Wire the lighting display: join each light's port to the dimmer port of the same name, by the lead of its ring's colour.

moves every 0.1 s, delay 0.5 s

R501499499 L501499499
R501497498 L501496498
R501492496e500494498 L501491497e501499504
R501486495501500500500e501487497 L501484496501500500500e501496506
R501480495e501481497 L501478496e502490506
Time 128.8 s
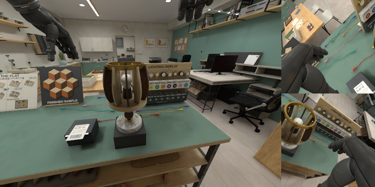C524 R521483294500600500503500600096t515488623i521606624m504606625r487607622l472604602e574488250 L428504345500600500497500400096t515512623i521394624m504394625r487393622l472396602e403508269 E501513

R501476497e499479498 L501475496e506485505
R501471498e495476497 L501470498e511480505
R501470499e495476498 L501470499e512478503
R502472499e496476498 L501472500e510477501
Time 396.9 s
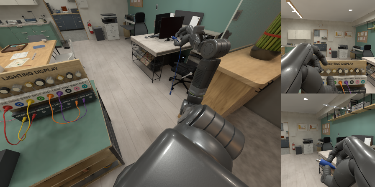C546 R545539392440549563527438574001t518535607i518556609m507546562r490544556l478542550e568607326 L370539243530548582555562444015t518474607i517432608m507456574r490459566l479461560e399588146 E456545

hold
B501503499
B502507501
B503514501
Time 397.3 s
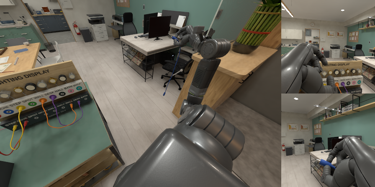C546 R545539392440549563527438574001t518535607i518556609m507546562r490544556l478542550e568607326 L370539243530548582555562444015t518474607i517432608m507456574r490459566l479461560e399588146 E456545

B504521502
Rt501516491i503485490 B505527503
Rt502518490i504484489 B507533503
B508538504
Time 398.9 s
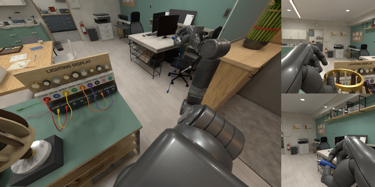C546 R545539392440549563527438574001t518535607i518556609m507546562r490544556l478542550e567607326 L370539243530548582555562444015t518474607i517432608m507456574r490459566l479461560e399588146 E456545

B514569507
B514567506
B513566506
B513563506
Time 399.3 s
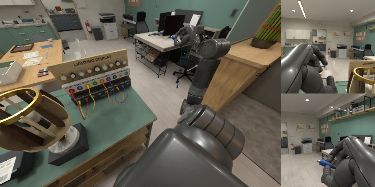C546 R545539392440549563527438574001t518535607i518556609m507546562r490544556l478542550e568607325 L370539243530548582555562444015t518474607i517432608m507456574r490459566l479461560e399588146 E456545

B512560506
B512557506
B510552505
B510547505
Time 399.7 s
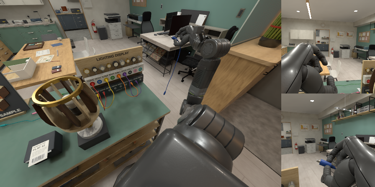C546 R545539392440549563528438574001t518535607i518556609m507546562r490544556l478542550e567607325 L370539243530548582555562444015t518474607i517432608m507456574r490459566l479461560e399588146 E456545

B509542504
B508537504
B506531503
B505525503
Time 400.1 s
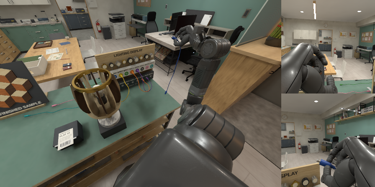C546 R545539392440549563527438574001t518535607i518556609m507546562r490544556l478542550e568607326 L370539243530548582555562444015t518474607i517432608m507456574r490459566l479461560e400588146 E456545

B504519502
B503513501
B501507500
hold
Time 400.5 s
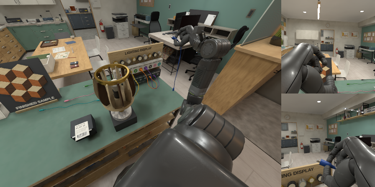C546 R545539392440549563527438574001t518535607i518556609m507546562r490544556l478542550e568607326 L370539243530548582555562444015t518474607i517432608m507456574r490459566l479461560e400588146 E456545

hold
hold
hold
hold
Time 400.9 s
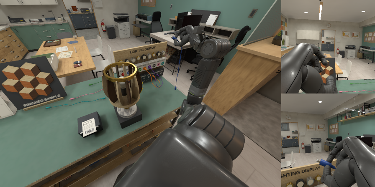C546 R546539393440549563527438574001t518535607i518556609m507546562r490544556l478542550e568608326 L370539243530548582555562444015t518474607i517432608m507456574r490459566l479461560e400588146 E456545

hold
hold
hold
hold
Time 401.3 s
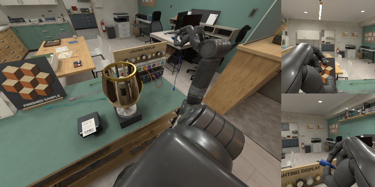C546 R545540392440549563528438574001t518535607i518556609m507546562r490544556l478542550e567607325 L370539243530548582555562444015t518474607i517432608m507456574r490459566l479461560e399588145 E456545

hold
hold
hold
hold
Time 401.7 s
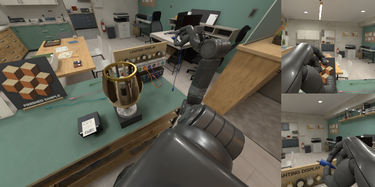C546 R545539392440549563527438574001t518535607i518556609m507546562r490544556l478542550e567607325 L370539243530548582555562444015t518474607i517432608m507456574r490459566l479461560e399588146 E456545

hold
hold
hold
hold
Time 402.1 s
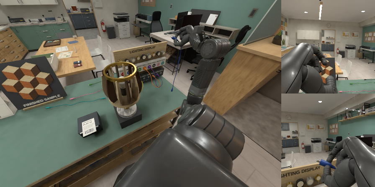C546 R545539392440549563528438574001t518535607i518556609m507546562r490544556l478542550e567607325 L370539243530548582555562444015t518474607i517432608m507456574r490459566l479461560e399588146 E456545

hold
hold
hold
hold
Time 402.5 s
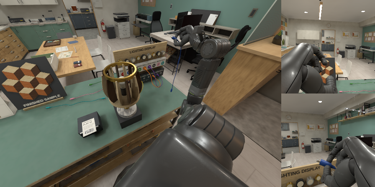C546 R545539392440549563528438574001t518535607i518556609m507546562r490544556l478542550e567607325 L370539243530548582555562444015t518474607i517432608m507456574r490459566l479461560e399588146 E456545

hold
hold
hold
hold
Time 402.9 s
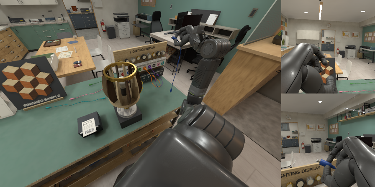C546 R545539392440549563528438574001t518535607i518556609m507546562r490544556l478542550e567607325 L370539243530548582555562444015t518474607i517432608m507456574r490459566l479461560e399588146 E456545

hold
hold
hold
hold
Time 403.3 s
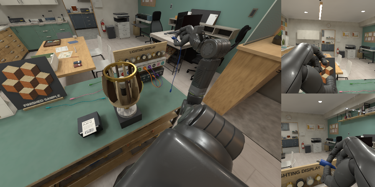C546 R545539392440549563528438574001t518535607i518556609m507546562r490544556l478542550e567607325 L370539243530548582555562444015t518474607i517432608m507456574r490459566l479461560e399588146 E456545

hold
hold
hold
hold
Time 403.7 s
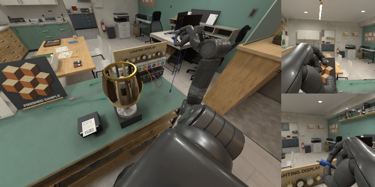C546 R545539392440549563528438574001t518535607i518556609m507546562r490544556l478542550e567607325 L370539243530548582555562444015t518474607i517432608m507456574r490459566l479461560e399588146 E456545

hold
hold
hold
R502500501
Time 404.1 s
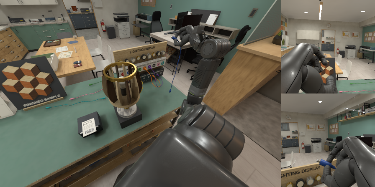C546 R545539392440549563528438574001t518535607i518556609m507546562r490544556l478542550e567607325 L370539243530548582555562444015t518474607i517432608m507456574r490459566l479461560e399588146 E456545

R506500502
R511499503
R514499504
R515499504
R516500504
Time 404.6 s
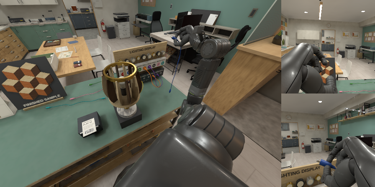C546 R545539392440549563527438574001t518535607i518556609m507546562r490544556l478542550e567607325 L370539243530548582555562444015t518474607i517432608m507456574r490459566l479461560e399588146 E456545

R516499504
R516499504
R515499504
R515499504
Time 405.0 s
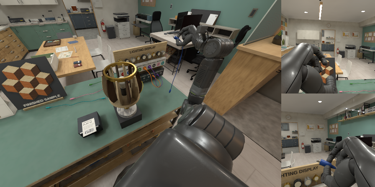C546 R550539393440549563527438574001t518535607i518556609m507546562r490544556l478542550e568607325 L370539243530548582555562444015t518474607i517432608m507456574r490459566l479461560e399588146 E456545

R512499503500500500500
R509499502
R504500501
hold
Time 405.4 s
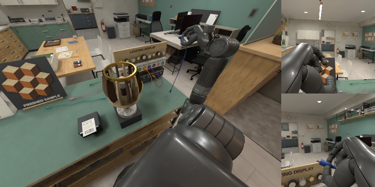C546 R557539395440549563527438574001t518535607i518556609m507546562r490544556l478542550e570606326 L370539243530548582555562444015t518474607i517432608m507456574r490459566l479461560e399588146 E456545

R499500501
hold
hold
hold
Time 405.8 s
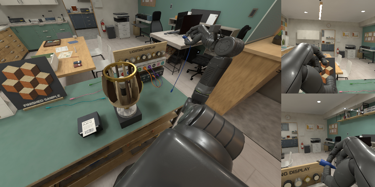C546 R561539395440549563527438574001t518535607i518556609m507546562r490544556l478542550e571605326 L370539243530548582555562444015t518474607i517432608m507456574r490459566l479461560e399588146 E456545

B502502499
B508510497
B516521493
B520526491
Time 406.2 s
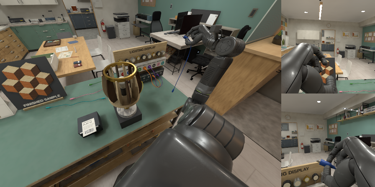C546 R561539396440549563527438574001t518535607i518556609m507546562r490544556l478542550e571605326 L370539243530548582555562444015t518474607i517432608m507456574r490459566l479461560e399588146 E456545

B518522493
hold
R507501502500500501500
hold
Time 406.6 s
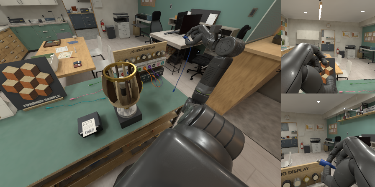C546 R561540396440549563528439574001t518535607i518556609m507546562r490544556l478542550e567605325 L370538243530549582554562444015t518474607i517432608m507456574r490459566l479461560e394588145 E456545

hold
hold
R491497498
hold
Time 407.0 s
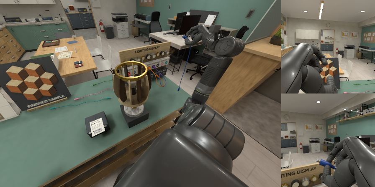C546 R562538396441549563527438574001t518535607i518556609m507546562r490544556l478542550e575605326 L370540243531548582556561444015t518474607i517432608m507456574r490459566l479461560e403588146 E456545

hold
hold
hold
hold
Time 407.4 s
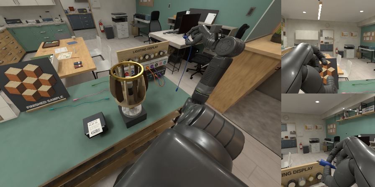C546 R561539396439548563528438574001t518535607i518556609m507546562r490544556l478542550e569605326 L370538243530548582555562444015t518474607i517432608m507456574r490459566l479461560e397588145 E456545

hold
hold
R495510504
R491521509
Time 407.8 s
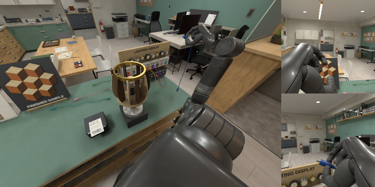C546 R561539396440549563528438574001t518535607i518556609m507546562r490544556l478542550e571605326 L370539243530548582555562444015t518474607i517432608m507456574r490459566l479461560e399588146 E456545

R486533514497502500500
R481538516494505500500
R476537515490509501500
R472532513487511501500
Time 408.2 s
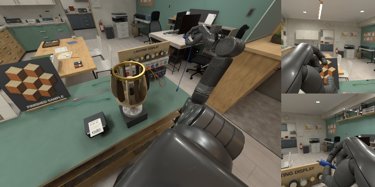C546 R561539396440548563528438574001t518535607i518556609m507546562r490544556l478542550e570606325 L370539243530548582555562444015t518474607i517432608m507456574r490459566l479461560e399588146 E456545

R469527511485512502500t501515491i503486491
R467526510484512502500t501516490i503485490
R467525510484512503500t502518489i504484489
R467526509484512503500t502520487i504481487
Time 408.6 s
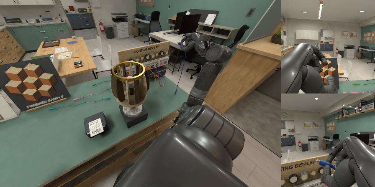C546 R556553401442552563531442576001t518535607i518556609m507546562r490544556l478542550e564614321 L370539243530548582555562444015t518474607i517432608m507456574r490459566l479461560e399588146 E456545

R468529509484512503500t503522485i505479485
R469531508484511504500t502519488i504483488
R471532507484511504500t502515491i503486491r500500499
R473534506484510505500t502513492i503487492
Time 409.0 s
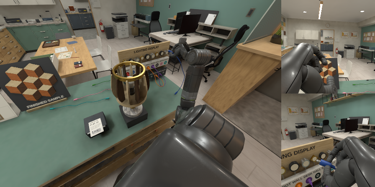C546 R545564405450563560545459579001t517535607i519556609m507546562r490544556l478542550e559615322 L370539243530548582555562444015t518474607i517432608m507456574r490459566l479461560e399588146 E456545

R476536505484510505500
R478538505484510506500t501514492r499500500
R480540504485510507500
R482543504485510508500
